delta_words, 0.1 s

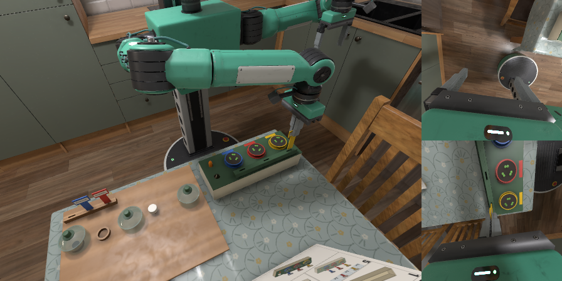R 231 459 481, 1 100 0, -41 0 91, 2. L 434 350 835, 1 100 0, -91 1 -42, 110. Camera 635, -4 71 70, 100 6 0

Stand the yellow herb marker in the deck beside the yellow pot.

R right 1 down 3 close 2 L right 0 tipaway 0
